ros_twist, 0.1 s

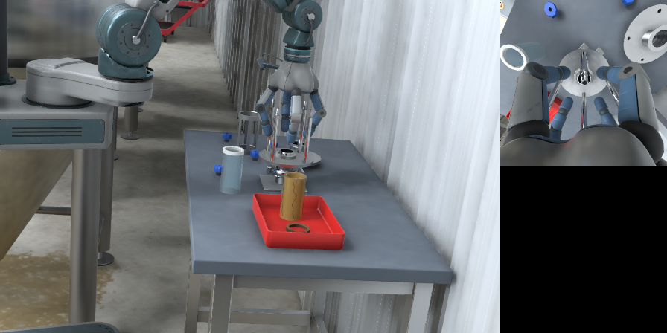R 554 -109 133, 0 0 -100, 97 -26 0, 68, tips 0 -44 158, 43 0 158, 0 43 158, -44 0 158. Camera -151 -1603 577, 36 88 -31, 93 -35 10

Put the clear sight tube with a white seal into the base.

twist: {linear: {x: -0.003, y: -0.001, z: 0.211}, angular: {x: 0.00, y: 0.00, z: 0.00}}
gripper: {position: 0.069}
thumb: {thumb_x: 0.000, thumb_y: 0.000, thumb_z: 0.000}
index: {index_x: 0.000, index_y: 0.000, index_z: 0.000}
middle: {middle_x: 0.000, middle_y: 0.000, middle_z: 0.000}
ring: {ring_x: 0.000, ring_y: 0.000, ring_z: 0.000}
